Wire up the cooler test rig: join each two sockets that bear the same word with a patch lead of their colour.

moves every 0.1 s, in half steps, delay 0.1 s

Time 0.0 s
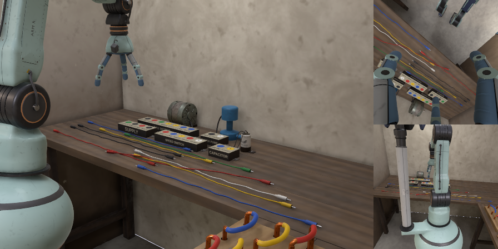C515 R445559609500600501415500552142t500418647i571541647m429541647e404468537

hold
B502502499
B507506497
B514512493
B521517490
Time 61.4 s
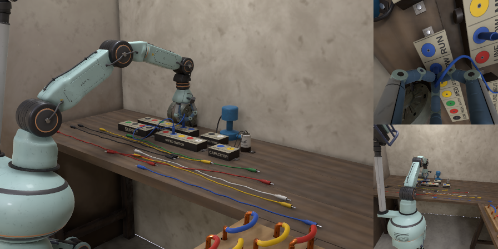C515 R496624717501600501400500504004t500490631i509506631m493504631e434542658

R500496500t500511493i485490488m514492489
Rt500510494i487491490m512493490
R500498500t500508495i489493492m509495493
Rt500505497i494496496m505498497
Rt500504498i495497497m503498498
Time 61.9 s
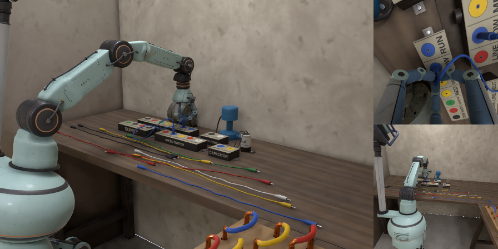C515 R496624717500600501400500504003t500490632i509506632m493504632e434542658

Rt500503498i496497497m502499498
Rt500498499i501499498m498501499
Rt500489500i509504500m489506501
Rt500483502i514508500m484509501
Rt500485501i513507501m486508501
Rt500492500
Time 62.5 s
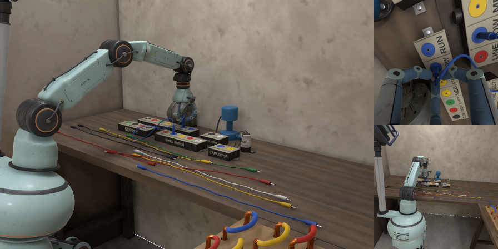C515 R496624717500600501400500504022t500480633i516509632m484509632e434542658

Ri504502500
hold
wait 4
R500498500
R500492500
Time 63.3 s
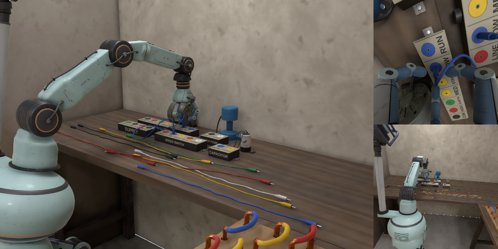C515 R496624717500600501400500504040t500472633i524514632m476513632e434542658

R500484500
R500470500
R498458500
R496448497
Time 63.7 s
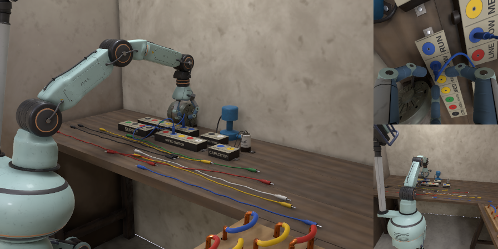C515 R496620717500600501400500504040t500472633i524514632m476513632e434541658

R495440495
R491438491
R490440486
R486450484
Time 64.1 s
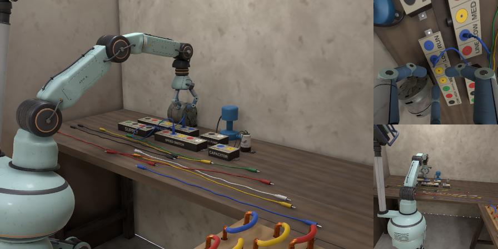C515 R494607716500600501400500504040t500472633i524514632m476513632e431536656

R486458484
R487474488
R493486493
R496494497
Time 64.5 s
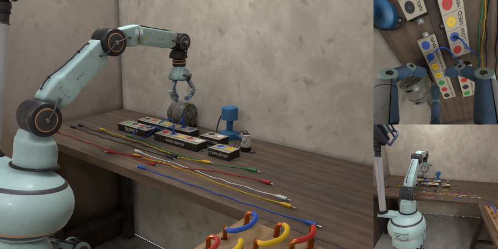C515 R492598713500600501400500504040t500472633i524514632m476513632e428530652

hold
hold
R513504476500506500500t500506500i496498500m504498500
R527510451500514500500
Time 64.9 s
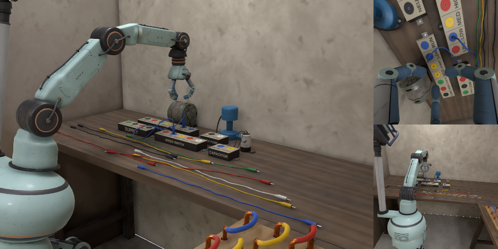C515 R491598712500600501400500504040t500472633i524514632m476513632e428530652

R538512432500530498500i496498500m504498500
R543514423498544498500t500501499i499499499m502499499
R548514416498556498500t500503497i495497497m505497497
R550516414500564498500t500500499i498499499m502499499
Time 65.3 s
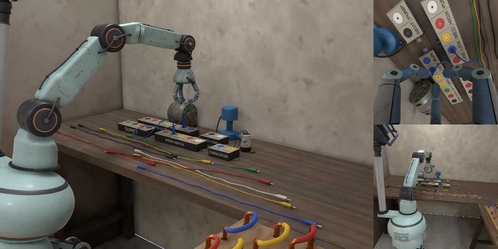C515 R499600699501600500403501525030t500478633i520512632m480511632e430526646

R548516414500570498500t500503498i494497497m506497497
R546514417498572498500t500500501i499500501m501500501
R546514417498574498500t500504499i495497498m505497498
R545516419501574496500t500498502i503502503m496502503
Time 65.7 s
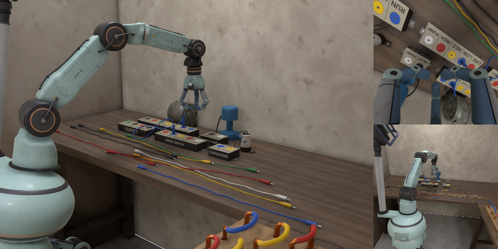C515 R509603680502600500428502569021t500480631i516509630m485509630e433525639

R543514423501574496500
R543514425501574496500
R542514427501574496500
R540514429501572496500i501500500
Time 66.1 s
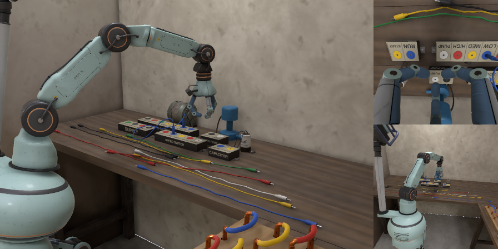C515 R519607663504600499477502597027t500478632i518511633m482511633e438526633

R540512429501572496500
R540512427501574496500
R541514425501574496500
R543514425503572494500
